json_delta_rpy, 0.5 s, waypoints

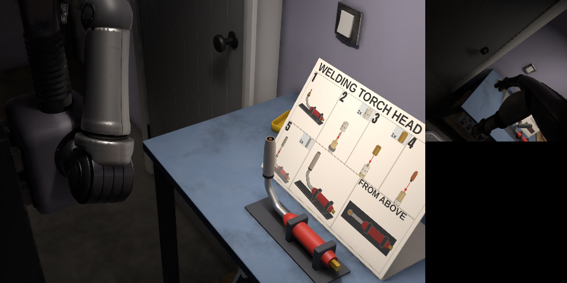R 204 254 362, 0 0 -100, 100 0 0, 79, tips 13 -7 104, 20 83 105, 5 86 105, -9 34 56. Base. Camera -160 -968 894, 40 71 -58, 87 -50 -1

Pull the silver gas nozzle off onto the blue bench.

{"arm": {"position": {"x": 51.2, "y": -94.0, "z": -26.2}, "grip": 0.56, "thumb": {"thumb_x": 0.1, "thumb_y": 16.7, "thumb_z": 0.4}, "index": {"index_x": 0.0, "index_y": -16.1, "index_z": 0.1}, "middle": {"middle_x": 0.0, "middle_y": -19.7, "middle_z": 0.0}, "ring": {"ring_x": -0.1, "ring_y": 0.0, "ring_z": -0.4}}, "base": {"forward": -0.1, "left": 0.1, "turn_left": 0.0}}
